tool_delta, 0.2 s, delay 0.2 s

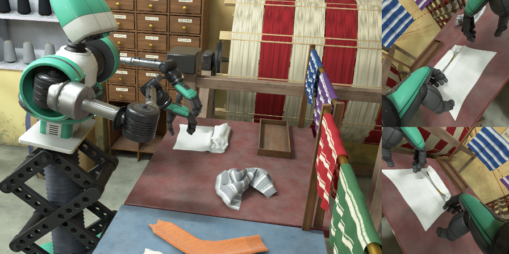R -19 633 1469, 7 100 2, 96 -8 28, 50, tips 14 14 124, 21 79 125, 4 79 125, -13 80 122, -28 82 109. L 2 639 1666, 2 100 -1, -86 2 50, 49, tips 15 -15 124, 21 -79 125, 4 -79 126, -13 -80 122, -28 -82 109. Base. Camera 1513, 1 39 92, 100 -3 0

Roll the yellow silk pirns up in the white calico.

R523502528502500499501t500500500i500500500m500500500r500500500l500500500 L478520523502500504501t500501500m500500500r500500500l500500500 B500500500
